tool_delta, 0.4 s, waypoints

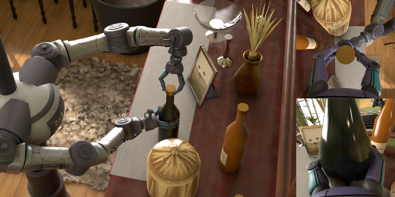R 77 1287 1007, 94 0 35, 35 -1 -94, 58, tips 0 -34 96, 8 35 97, -8 35 97. L 66 1150 1001, -15 87 -47, -95 0 31, 27, tips 0 21 95, 8 -17 97, -8 -20 96. Camera 1441, 0 77 64, 100 0 0

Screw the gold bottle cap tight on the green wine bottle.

R499500500500500500485t500536490i500469495m500470495 L499501499522500461517t500506501i500489500m500494501
